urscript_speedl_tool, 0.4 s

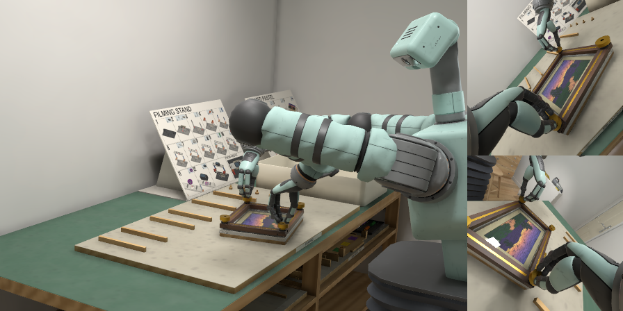R 58 481 1800, 0 100 -1, -46 0 -89, 8, tips 12 29 104, 20 50 105, 5 49 105. L 140 481 1566, 0 100 1, 84 1 -54, 7, tips 13 -30 104, 20 -50 106, 5 -50 105. Base. Camera 560, 1 20 98, 100 -4 0

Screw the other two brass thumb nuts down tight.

speedl(in_tool([0.001, -0.002, -0.001, 0.01, -0.01, 1.93]), a=5) # right
rq_move(230) # right
set_thumb([0.000, 0.000, 0.000]) # right
set_index([0.000, 0.000, 0.000]) # right
set_middle([0.000, 0.000, 0.000]) # right
speedl(in_tool([-0.003, 0.002, 0.002, -0.01, -0.01, 1.94]), a=5) # left
rq_move(227) # left
set_thumb([0.000, 0.002, 0.001]) # left
set_index([0.000, 0.000, 0.000]) # left
set_middle([0.000, 0.000, 0.000]) # left
set_base([0.000, 0.000, 0.000])
